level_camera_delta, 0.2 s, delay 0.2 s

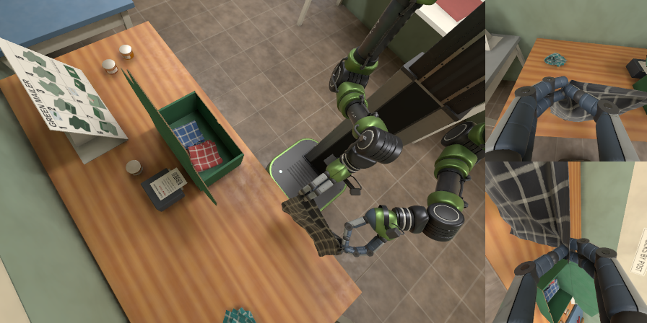R 266 643 125, -66 57 -49, -46 -82 -34, 0, tips 0 -5 144, 12 6 146, -12 7 146. L 374 642 -21, -69 50 -52, -60 0 80, 0, tips 0 5 142, 12 -6 145, -12 -7 145. Base. Camera 934, 11 94 32, 99 -12 0

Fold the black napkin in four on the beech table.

R499508500t500505498i500495498m500496499 L499508500500500500500t500491496i500507497m500509496 B500500500
